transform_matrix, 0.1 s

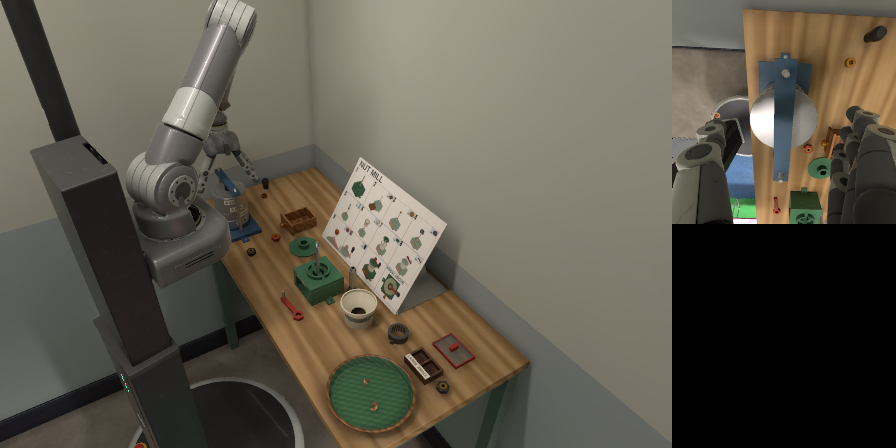R 390 367 986, 0 0 -100, 98 -18 0, 152, tips 0 -92 176, 30 91 178, 0 89 178, -30 89 181. Camera -253 -948 1863, 52 61 -60, 76 -65 -1
matrix: 0.181 0.983 0.001 0.390 0.983 -0.181 0.002 0.367 0.002 0.001 -1.000 0.986; gripper: 0.152; thumb: 0.000 -0.092 0.176; index: 0.030 0.091 0.178; middle: 0.000 0.089 0.178; ring: -0.030 0.089 0.181

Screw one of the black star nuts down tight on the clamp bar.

matrix: 0.181 0.983 0.001 0.390 0.983 -0.181 0.002 0.367 0.002 0.001 -1.000 0.992; thumb: 0.000 -0.093 0.176; index: 0.030 0.090 0.178; middle: 0.000 0.091 0.178; ring: -0.030 0.096 0.176
